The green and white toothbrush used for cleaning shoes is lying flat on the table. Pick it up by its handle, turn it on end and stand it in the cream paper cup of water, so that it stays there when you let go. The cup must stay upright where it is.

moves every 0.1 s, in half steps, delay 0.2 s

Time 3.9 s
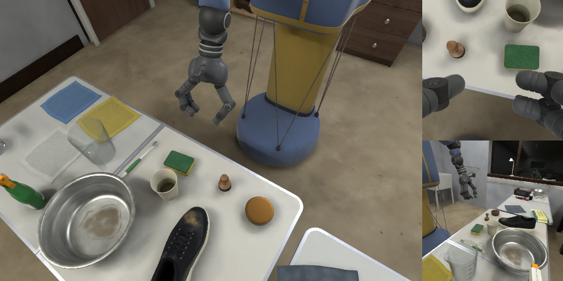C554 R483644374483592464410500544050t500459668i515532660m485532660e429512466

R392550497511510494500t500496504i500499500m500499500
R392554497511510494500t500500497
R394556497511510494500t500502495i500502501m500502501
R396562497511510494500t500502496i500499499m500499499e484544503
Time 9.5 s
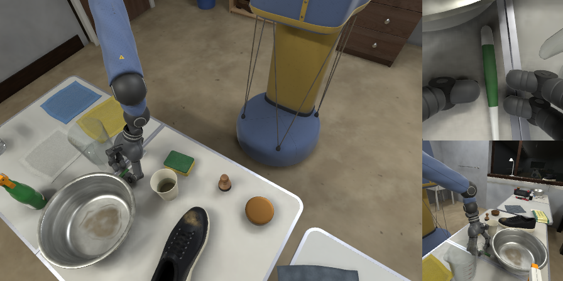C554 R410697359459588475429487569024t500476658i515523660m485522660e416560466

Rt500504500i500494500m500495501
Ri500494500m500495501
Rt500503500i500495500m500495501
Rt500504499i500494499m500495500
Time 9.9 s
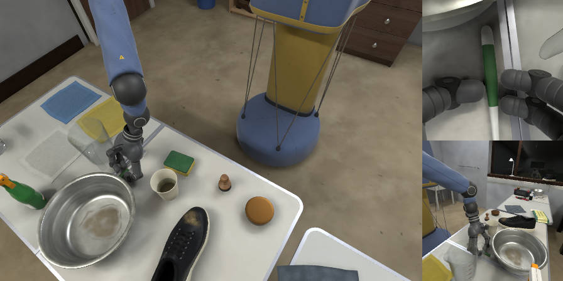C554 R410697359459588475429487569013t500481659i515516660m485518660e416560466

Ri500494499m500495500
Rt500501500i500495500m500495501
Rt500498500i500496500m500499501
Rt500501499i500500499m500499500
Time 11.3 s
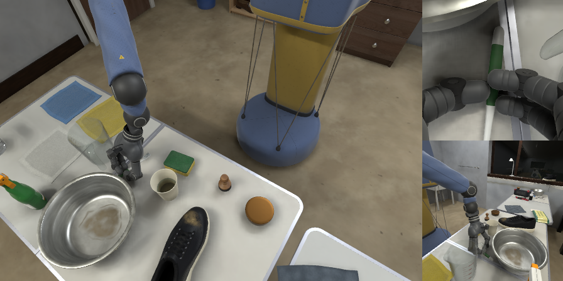C554 R410697358459588475429487569001t500486659i515504658m485514660e416560466

R517476517m500493497
R524466522t500503498i500501501m500494497
R538450528496500509500t500502499
R548432530487498519500
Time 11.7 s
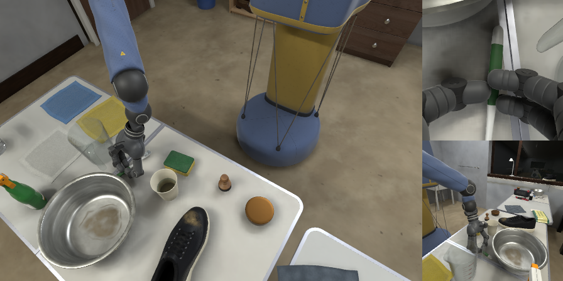C554 R412695361459588474429487569000t500487658i515504658m485515661e415558467

R555422525481494528500
R556420516476492535500t500504498m500494497e508484488
R552424505472492538500i500499500m500493497e508508486
R546430494470490538500t500505497e514512477
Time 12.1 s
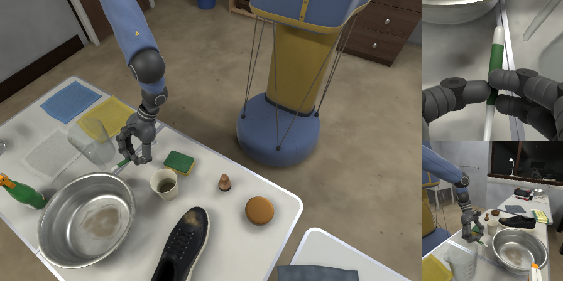C554 R421682366450579466429485569001t500486659i515505658m485514660e414550470

R540434485468488536500i500498499m500492496e524502463
R539438479466486535500t500506496e527506457
R539440470464486535500e524532463
R538444465463484533500e515546469
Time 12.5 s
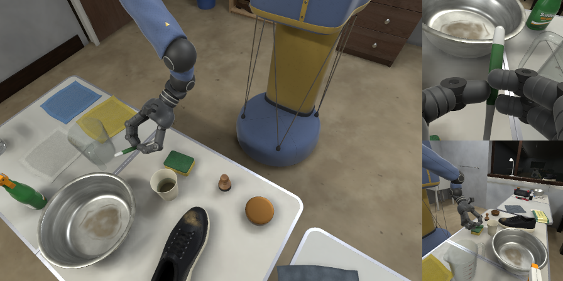C554 R430666365436554446428481567000t500486659i515504658m485514661e417549466

R535450457463484531500m500491496
R534452451461484530500
R538454440458482528500
R542458429460482526500
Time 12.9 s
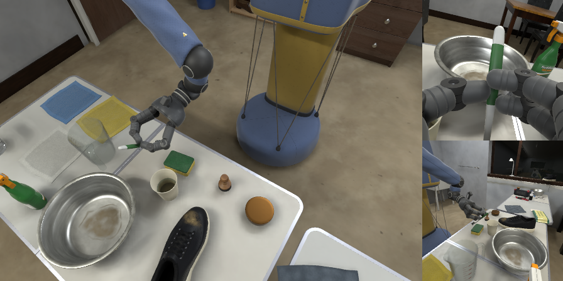C554 R438653357434522428425481563000t500486659i515503658m485514661e421556459

R541466421465484523500
R537480422471488518500t500506497
R529490436478494512500
R520498456487498508500
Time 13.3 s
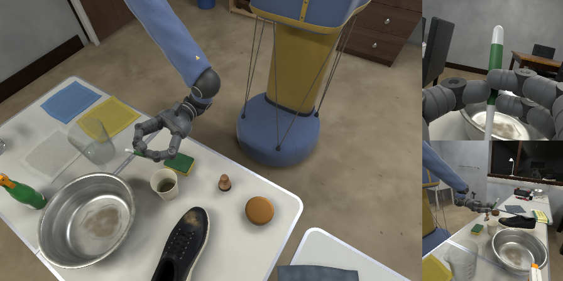C554 R445644342443489419420485558000t500486659i515503658m485514661e435555443

R510500478
R507498493498498500500t500505497
R504498501t500503498i500501501m500493496
Ri500502501
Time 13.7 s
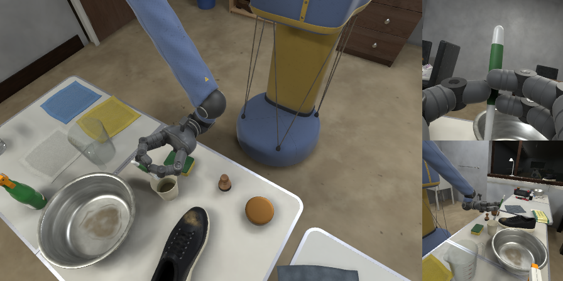C554 R450642331446476419420486558000t500486659i515503658m485514661e443559435

hold
Rm500494497
hold
hold
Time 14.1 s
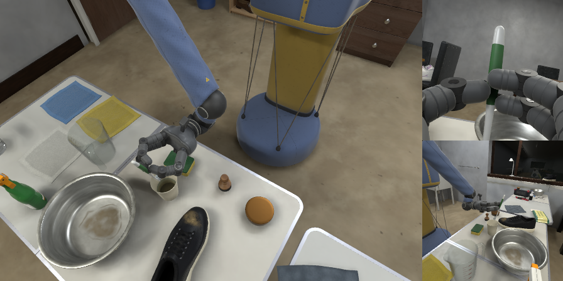C554 R450643331447476419419486557001t500486659i515505658m485514661e444558434

hold
R503516504
R503536506502502500500
R505550503508502499500
R502554502509502496500
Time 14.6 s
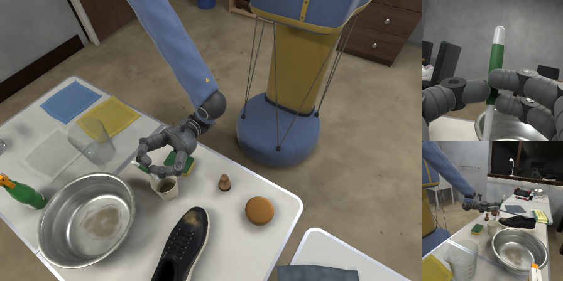C554 R450644331446477419419486557001t500486659i515505659m485514661e444559434

R504558501511504496500
R502560502513504496500
R502552502511504496500
R505544505508502497500t500504498i500499500m500493497
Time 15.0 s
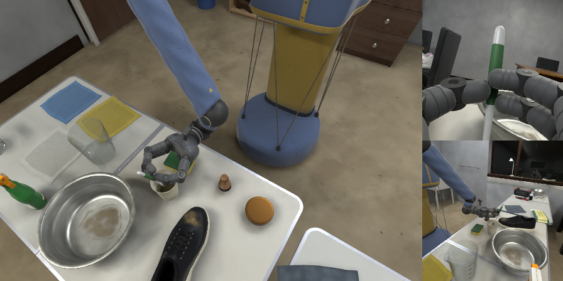C554 R450657332444483419420484558001t500486659i515505659m485514661e447566431

R503536508506502497500t500503498i500500501m500494497
R503522506
R505510503
hold
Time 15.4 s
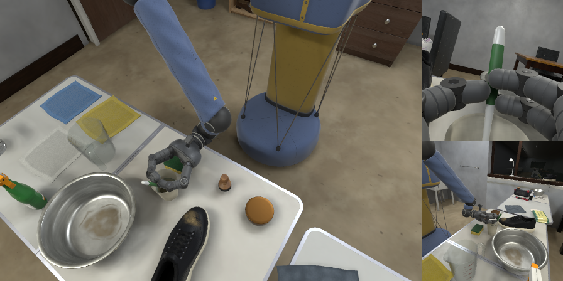C554 R450668332443489419421483558001t500486659i515505659m485513661e451571429

Ri500500499
hold
hold
hold
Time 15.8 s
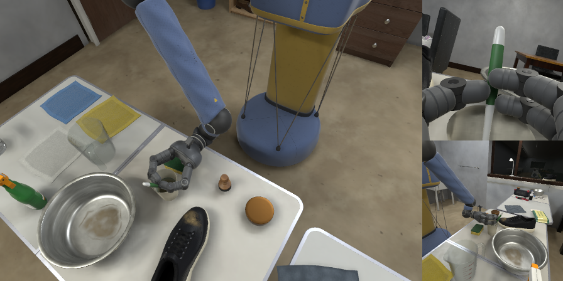C554 R450669333442490419421483558001t500486659i515505659m485513661e451572429

hold
R504496501
hold
hold
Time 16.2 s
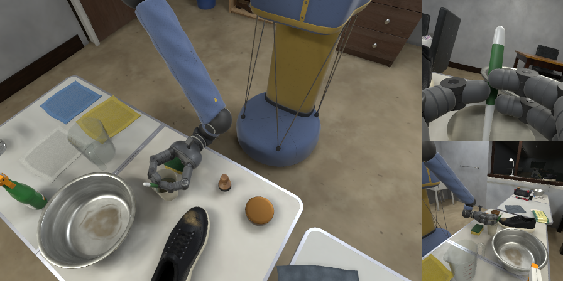C554 R450669333442490419421483558001t500486659i515505659m485513661e451572429

hold
Rt500502499m500497498
R505496503t500499500m500499500
R505496505t500498500i500502500m500502500
R505494507t500497500i500503500m500503500
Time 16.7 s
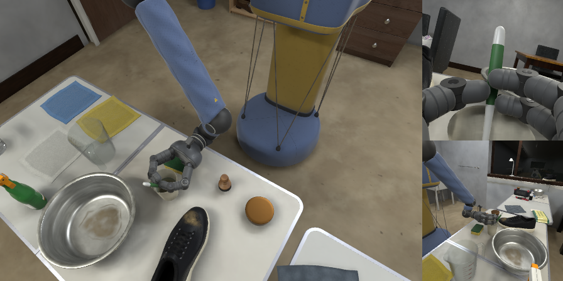C554 R450669333442490419421483558001t500486660i515505659m485513661e451572429

R508492509t500494500i500510501m500507500
R513490514t500486501i500516501m500514500
R521486525502500500500t500481501i500522501m500520502
R527480536504500497500t500481507i500529513m500525515
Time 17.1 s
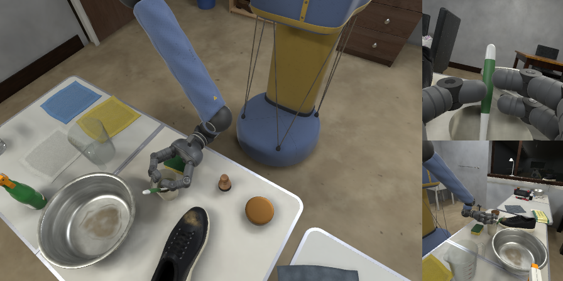C554 R451668334442490419421483559010t500481660i515511659m485518661e449572430

R533472547507500495500t500474516i500527517m500525516e453496541
R541466556513500492500t500476515i500528515m500519511e442494551
R545462559514498489500m500513504e440504560
R546464561516498489500i500510503m500508502e439518568
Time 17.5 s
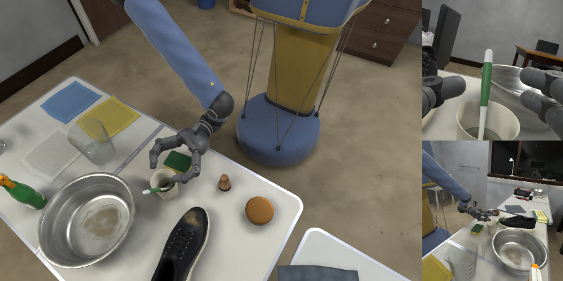C554 R457664343442496419420483558068t500454672i515543673m485547675e439574439

R543468555513498492500t500497500e449530566
R537472546507500495500t500500499e459536556
R528482531504500497500e479524538
R520486521502498500500e489512516
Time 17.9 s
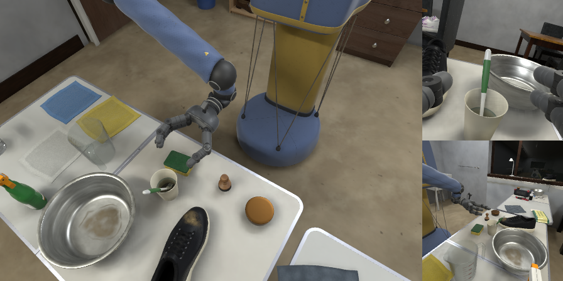C554 R466657355442509419419483556093t500441677i515557678m485557678e424580456

hold
hold
hold
hold
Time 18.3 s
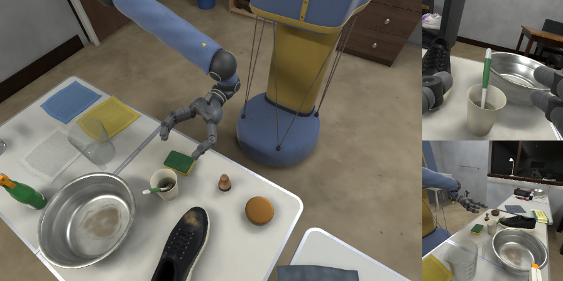C554 R468655359443511419418483555092t500442677i515557678m485557678e420586463

hold
R504498501
hold
hold
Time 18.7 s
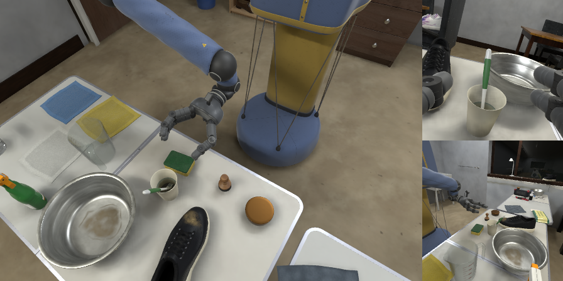C554 R468655359443511419418483555092t500442677i515557678m485557678e420586463

R502496502
hold
hold
hold
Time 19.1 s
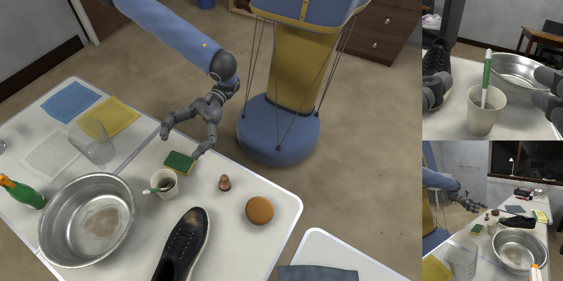C554 R468655359443511419418483555092t500442677i515557678m485557678e420586463

hold
hold
hold
hold
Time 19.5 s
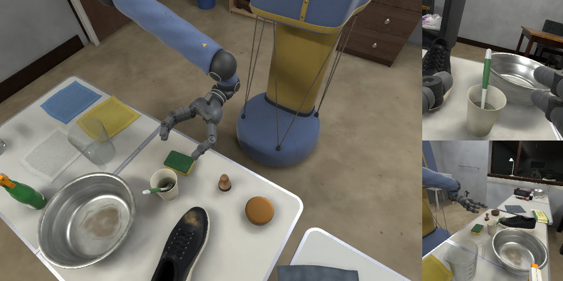C554 R468655359443511419418483555092t500442677i515557678m485557678e420586463

hold
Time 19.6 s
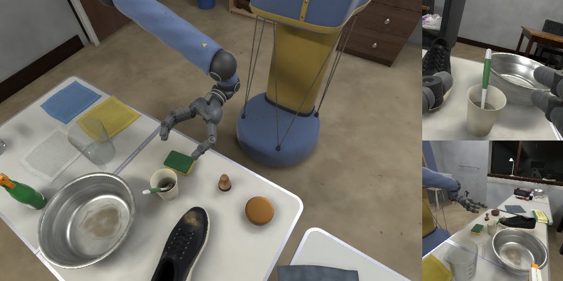C554 R468655359443511419418483555092t500442677i515557678m485557678e420586463

hold
R504498501
done
